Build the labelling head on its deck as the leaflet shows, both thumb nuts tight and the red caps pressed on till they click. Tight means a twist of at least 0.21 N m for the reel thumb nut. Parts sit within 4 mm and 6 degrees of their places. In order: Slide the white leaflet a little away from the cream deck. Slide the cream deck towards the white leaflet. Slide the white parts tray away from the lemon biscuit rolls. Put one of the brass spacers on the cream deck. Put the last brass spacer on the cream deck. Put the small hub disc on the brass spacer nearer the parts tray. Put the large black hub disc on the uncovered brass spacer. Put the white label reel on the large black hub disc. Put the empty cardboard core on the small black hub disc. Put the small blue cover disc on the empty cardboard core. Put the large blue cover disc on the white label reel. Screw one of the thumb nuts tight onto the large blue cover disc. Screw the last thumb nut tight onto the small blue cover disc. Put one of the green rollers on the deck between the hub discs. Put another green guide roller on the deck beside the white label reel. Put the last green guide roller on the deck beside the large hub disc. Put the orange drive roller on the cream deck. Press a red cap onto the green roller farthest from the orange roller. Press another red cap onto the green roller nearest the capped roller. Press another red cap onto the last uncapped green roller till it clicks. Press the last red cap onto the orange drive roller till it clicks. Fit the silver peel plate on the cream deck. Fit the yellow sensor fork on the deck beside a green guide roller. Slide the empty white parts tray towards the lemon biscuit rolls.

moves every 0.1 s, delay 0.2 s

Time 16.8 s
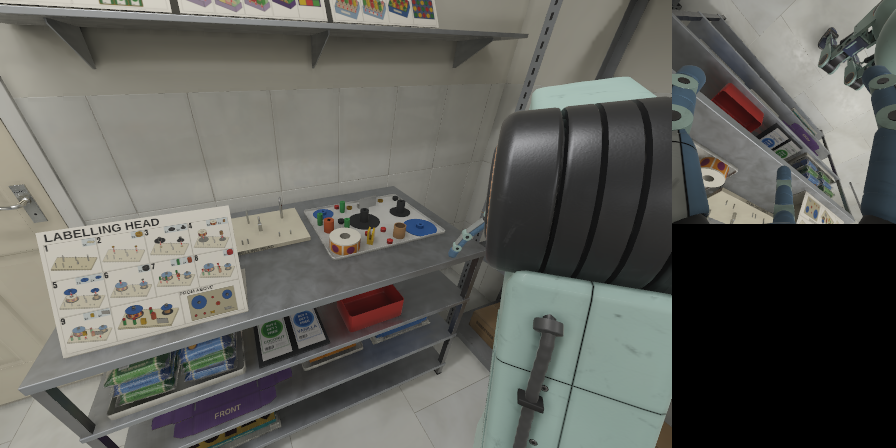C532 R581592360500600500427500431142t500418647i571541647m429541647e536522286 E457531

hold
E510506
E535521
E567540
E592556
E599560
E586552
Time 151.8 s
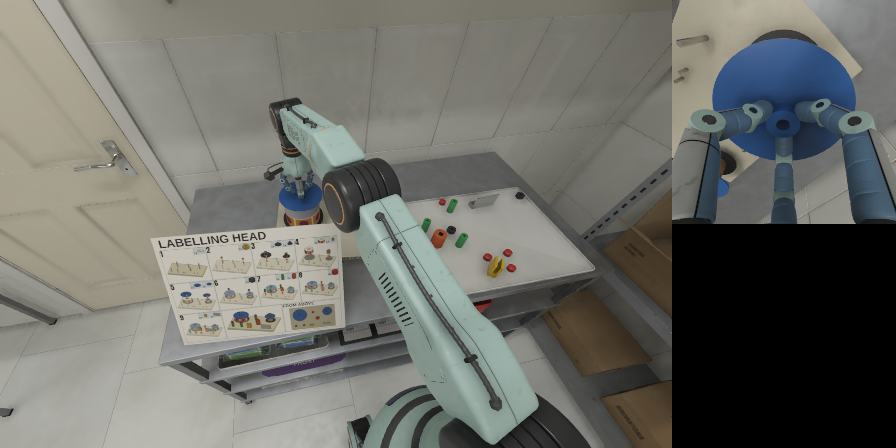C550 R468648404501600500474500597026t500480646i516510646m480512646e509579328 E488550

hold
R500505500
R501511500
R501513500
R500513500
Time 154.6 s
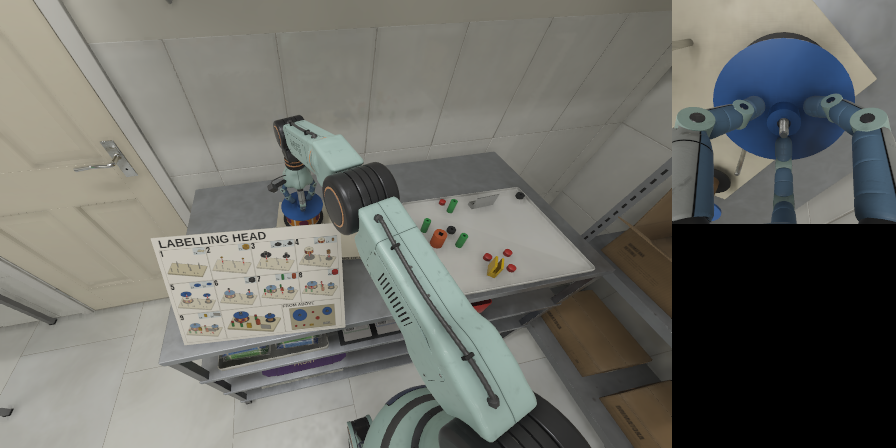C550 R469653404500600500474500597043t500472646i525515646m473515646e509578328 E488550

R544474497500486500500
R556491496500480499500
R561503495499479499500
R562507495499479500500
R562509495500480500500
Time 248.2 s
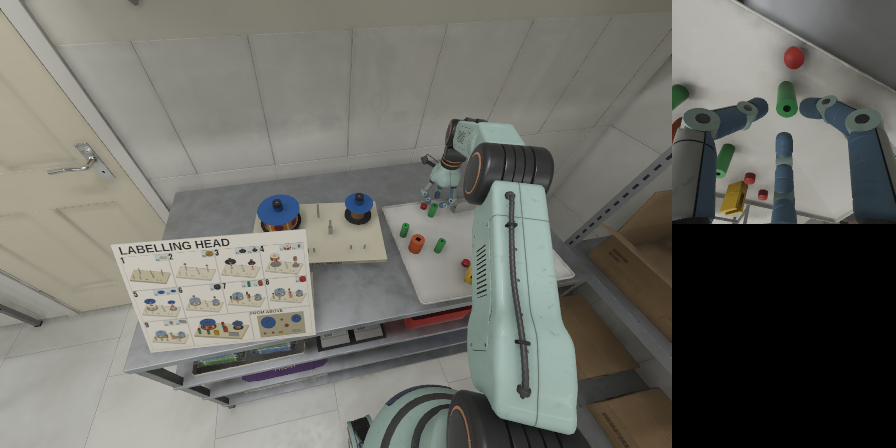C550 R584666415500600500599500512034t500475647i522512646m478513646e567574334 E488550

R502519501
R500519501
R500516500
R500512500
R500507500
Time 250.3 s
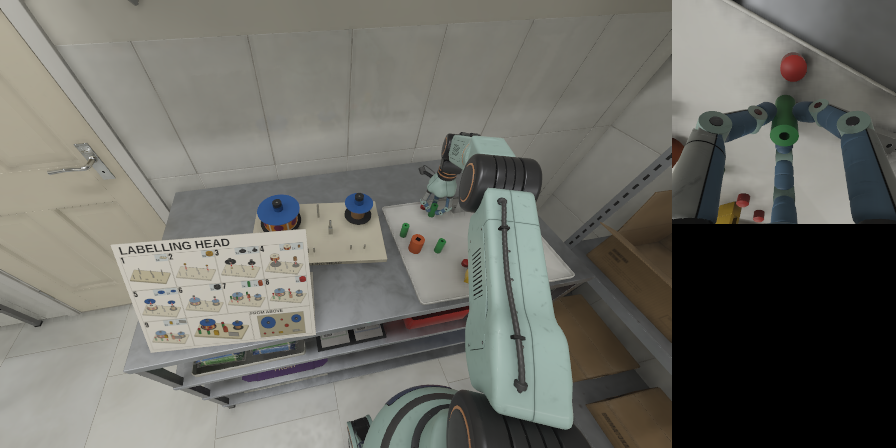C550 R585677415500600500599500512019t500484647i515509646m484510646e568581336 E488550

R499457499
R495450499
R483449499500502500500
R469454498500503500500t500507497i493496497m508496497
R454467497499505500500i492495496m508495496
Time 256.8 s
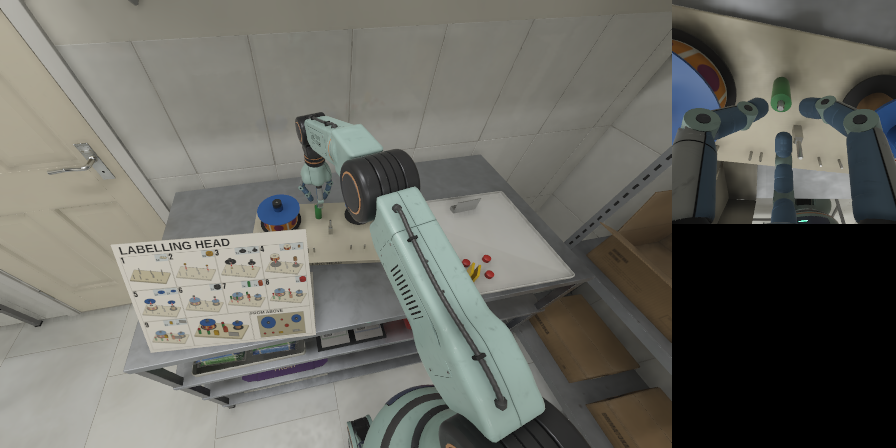C550 R484654406501600498597499474034t500475647i522512647m478512647e518569328 E488550

R555496488499481500500
R557501488499481500500
R557503488500482500500
R557503487500482500500
R557503487500481500500
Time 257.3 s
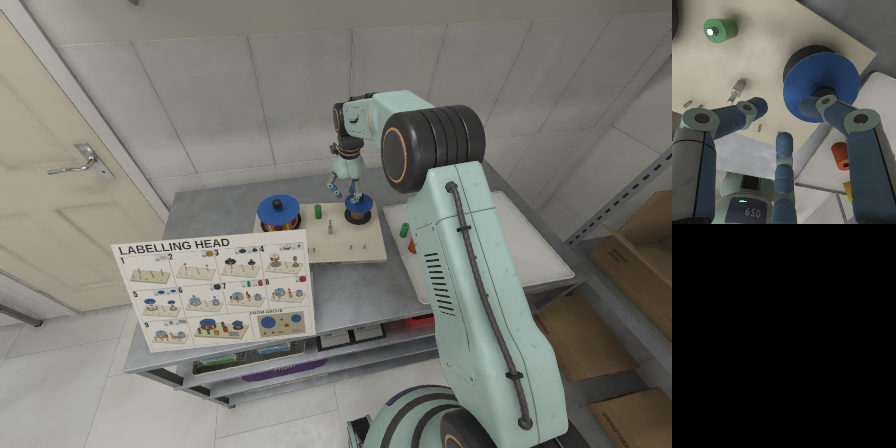C550 R513648400501600499600499507035t500474647i522512647m478513646e533551322 E488550

R556504487500481500500
R555506487500481500500
R549511489500482500500
R542518491500484500500
R530525494500490500500
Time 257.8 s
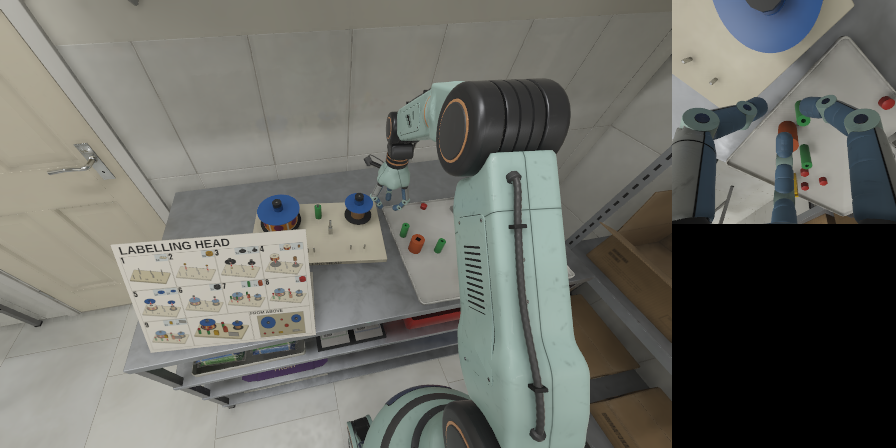C550 R543651393500600500591500542035t500474647i522512647m478513646e547544319 E488550

R518528496500496499500
R508525498
R503520499
R501511500
hold
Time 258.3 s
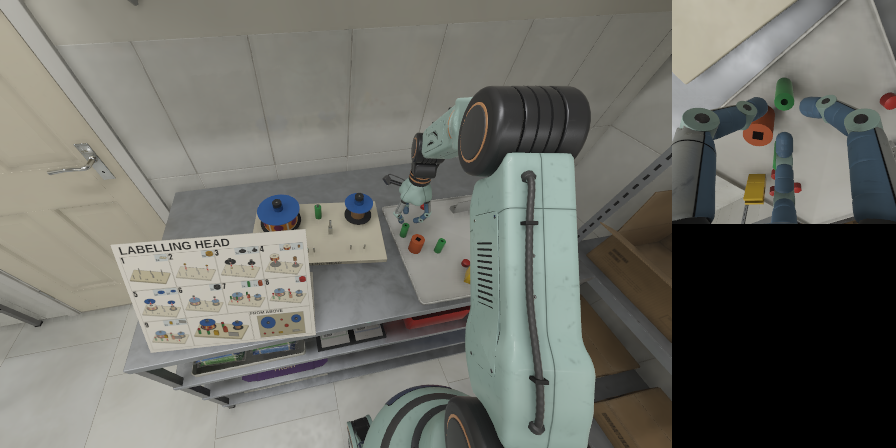C550 R555664391500600500585500553035t500474647i522512647m478513646e552549322 E488550

hold
hold
R499508500
R499516500
R500520500
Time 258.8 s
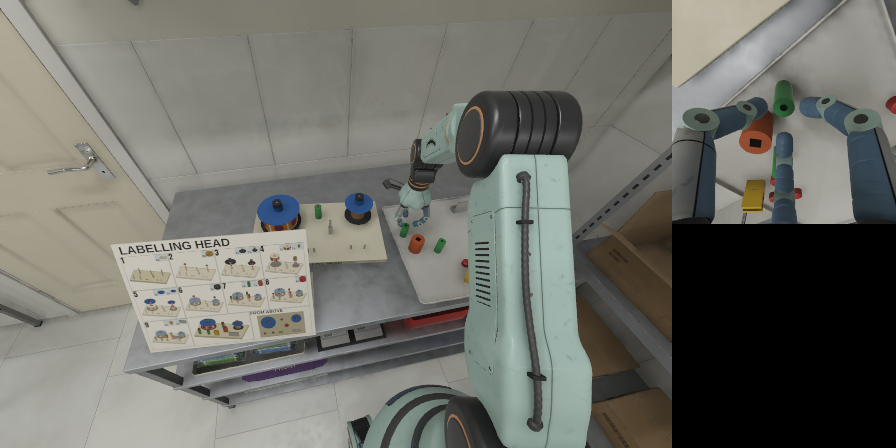C550 R555667391500600500585500553035t500474647i522512647m478513646e552550323 E488550

R500519500
R500516500
R499512499
R499507499
hold
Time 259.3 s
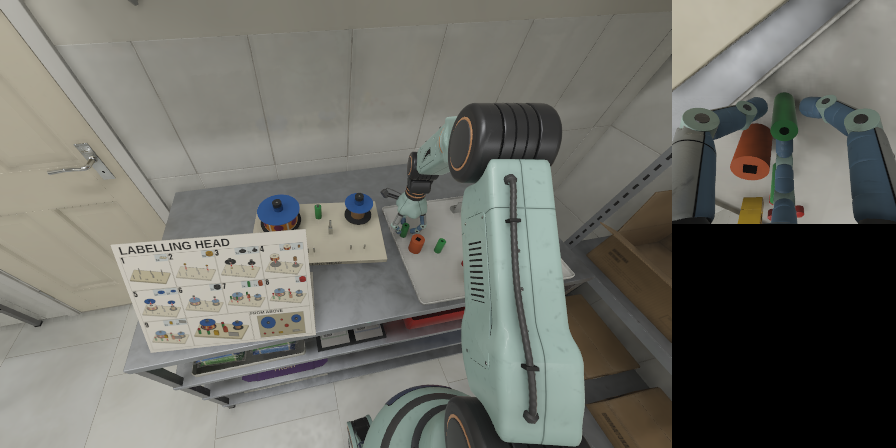C550 R555677391500600500585500553035t500474647i522512647m478513646e552555327 E488550

R500500500
Rt500505500i495497500m504497500
hold
Rt500505500i495497500m504497500
Rt500506500i494497500m504497500
Rt500505500i495497500m504498500
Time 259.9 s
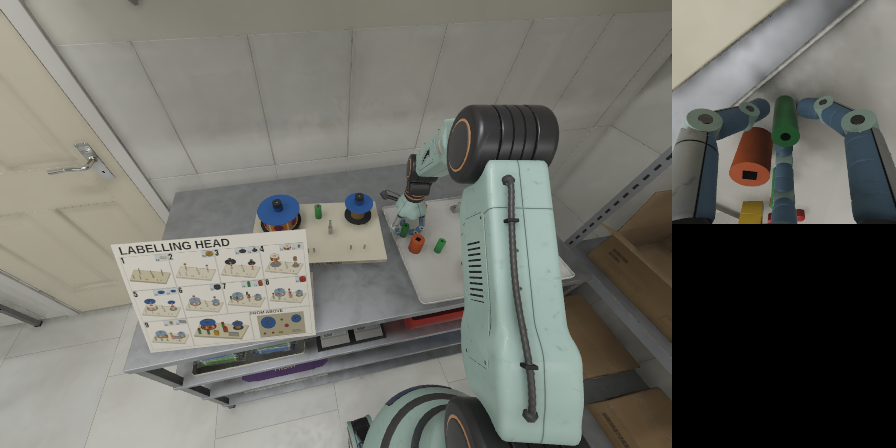C550 R555677391500600500585500553026t500479647i518510647m482511647e552555327 E488550

Rt500505500i498499499m501500500
Rt500502499i496498498m503499499
Rt500505497i491496495m507496496
Rt500507496i487493494m512493494
Ri488494494
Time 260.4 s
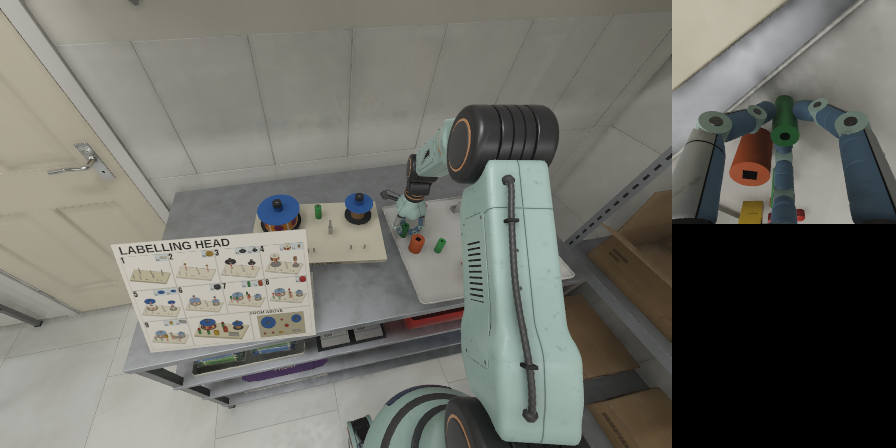C550 R555677391500600500585500553020t500483647i516509647m483510647e552555327 E488550

hold
Rm511495495
Ri489495495
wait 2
R496487499
R489474498
R473471495
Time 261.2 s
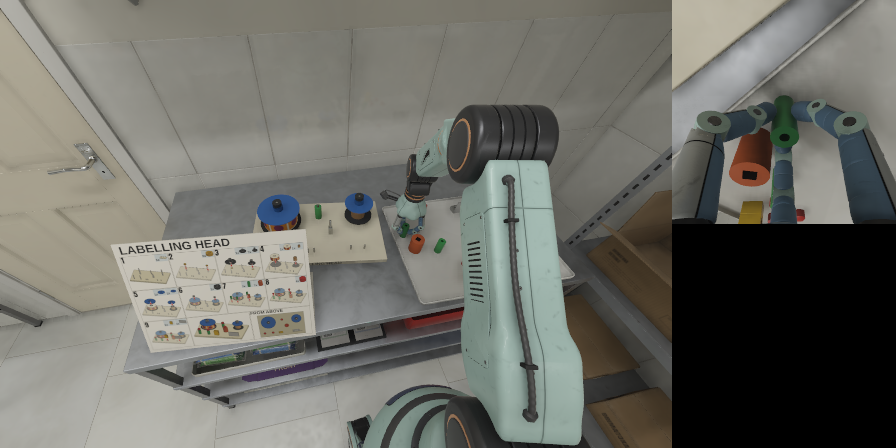C550 R554675390500600500585500553019t500483646i515508647m483509646e551554326 E488550

R457475492
R446481490
R440486489
R439489489
R438489489
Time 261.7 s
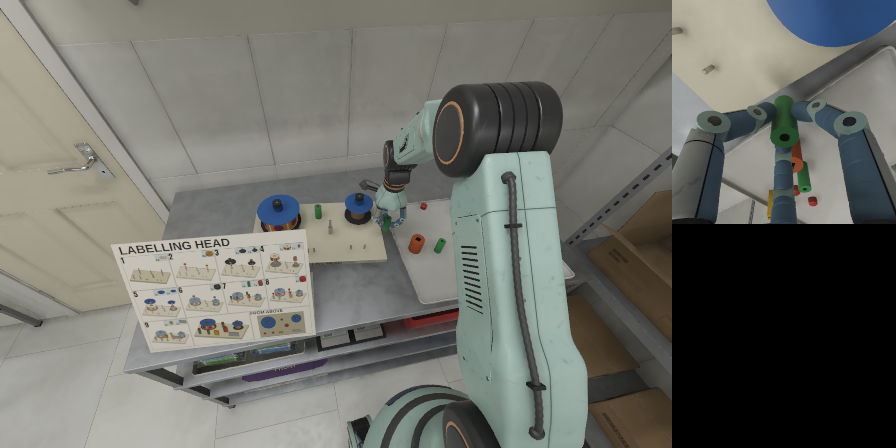C550 R531663386501600500585499553019t500483646i515508647m483509646e540545319 E488550

R438489489
R438489489
R440489489
R439489488
R439490488
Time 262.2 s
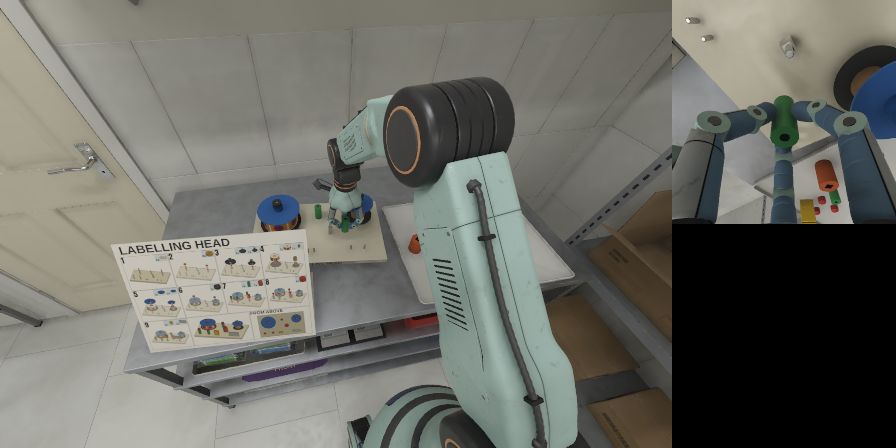C550 R497656379501600500585499553019t500484646i515508647m483509646e524544314 E488550

R438489489
R439489489500500501500i489496495
R439489489
R442491489
R445492490
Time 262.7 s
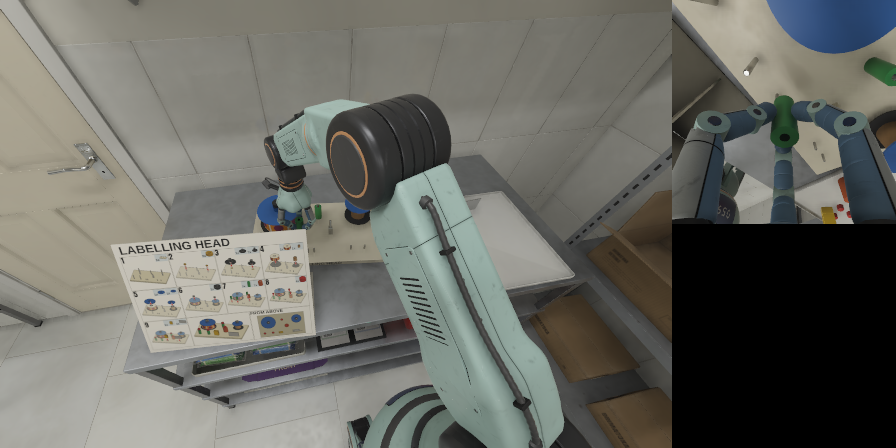C550 R464650373501600500585499553019t500484646i515508647m483509646e509548310 E488550

R453495491
R461499493
R472505495
R483510497
R493508499
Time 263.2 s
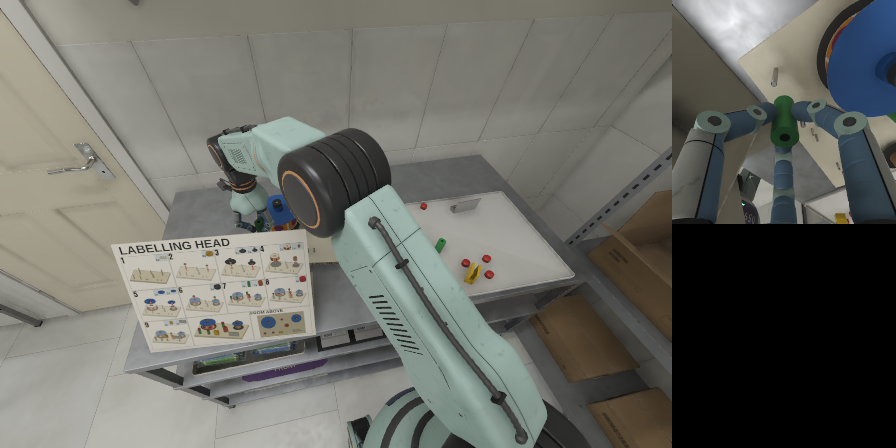C550 R440649368501600500585499553019t500484646i515508647m483509646e497558309 E488550

hold
R500499500
hold
R500500500
R500502500
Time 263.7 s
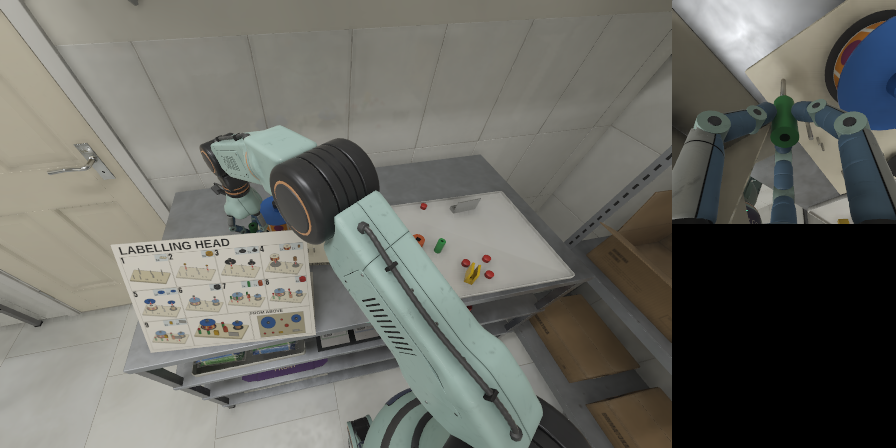C550 R438651367500600500585500553019t500484646i515508647m483509646e495559309 E488550

R500504499
R500506499
R499506499500500499500
R499505499
R500505500
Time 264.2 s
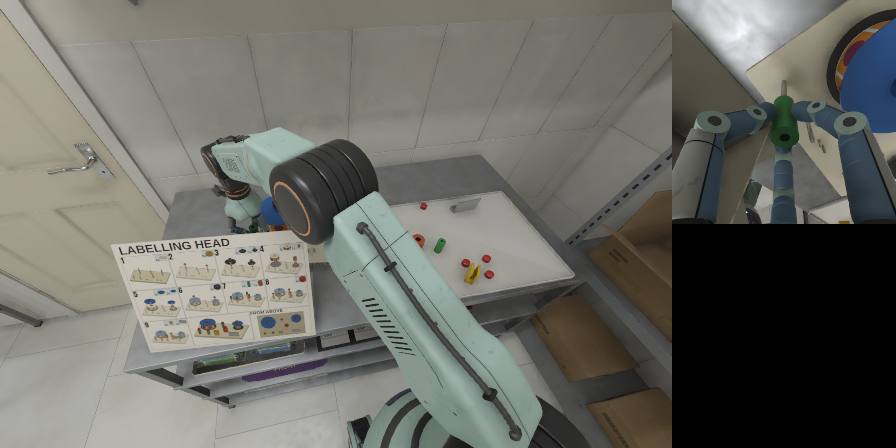C550 R438653367501600500585499553019t500484646i515508647m483509646e495560309 E488550

R500505500
R500505500
R500505500i489497495m512495494
R500505500
R500500500
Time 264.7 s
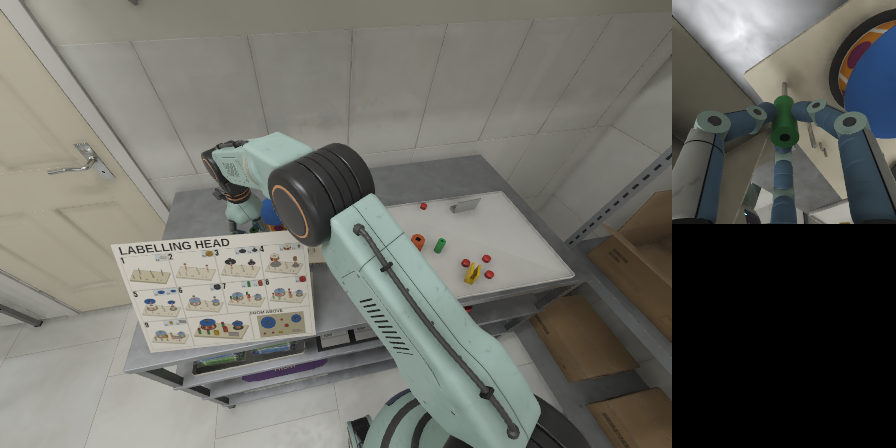C550 R438656367501600500585499553019t500484646i515508647m483509646e494561309 E488550

hold
hold
hold
hold
hold
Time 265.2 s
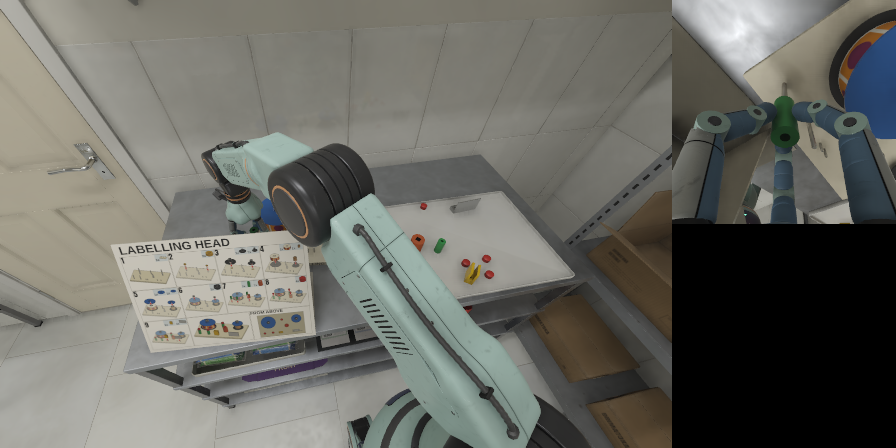C550 R438656367501600500585499553019t500484646i515509647m483509646e494561309 E488550

Rt499505498i490496496m511496495
R500497500t499503499i493497497m509497496
R500495500
R500496500i492497497m510497496
Rm510496496
hold
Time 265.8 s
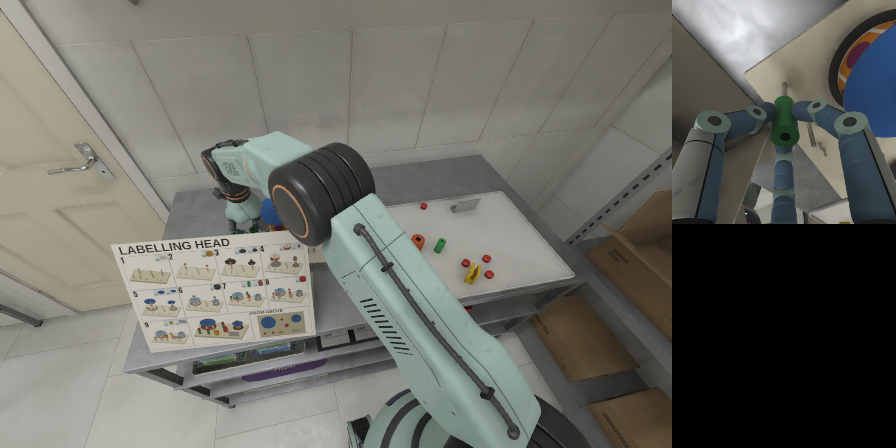C550 R438654367501600500585499553020t500483646i515509647m484510646e495561309 E488550

hold
R500500499501500500500
R501502499502500501500
R501503499502500502500
R500504500
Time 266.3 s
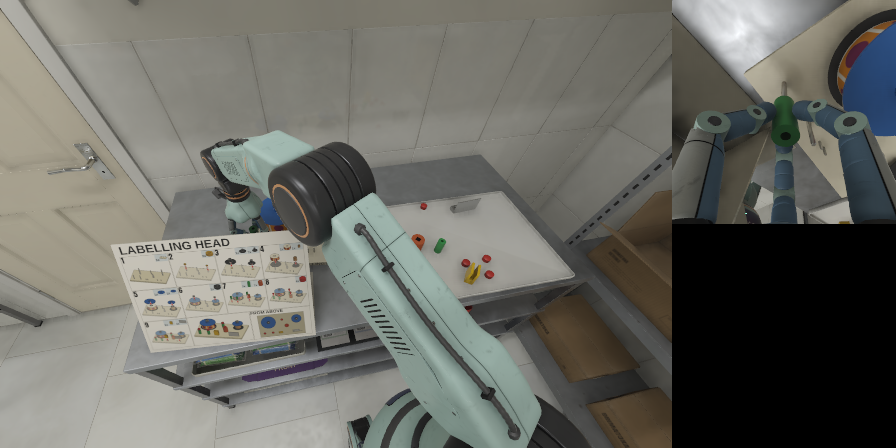C550 R438654367501600501585499553020t500483646i515509647m484510646e495560309 E488550

R500504500
R500504500
R500503500
hold
hold
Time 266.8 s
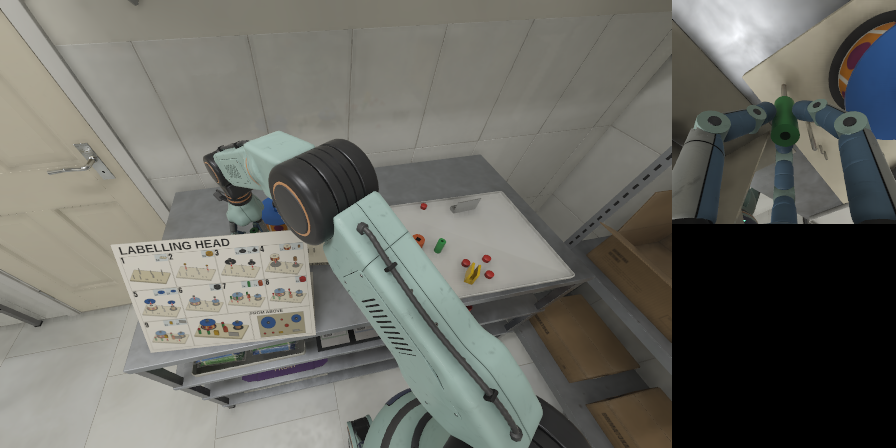C550 R438657367499600502585499553020t500483646i515509647m484510646e495559309 E488550

hold
R500511500
R500522500
R499527500
R499525500
